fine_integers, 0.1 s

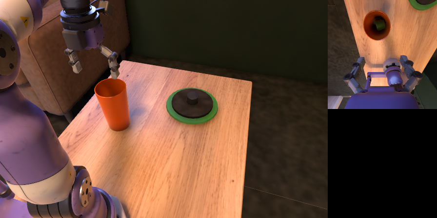R 248 77 237, 0 0 -100, 4 -100 0, 82. Camera -89 -204 529, 67 24 -71, 32 -95 -3
24838,7714,23714,31403,706,-62,8200

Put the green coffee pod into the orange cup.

done
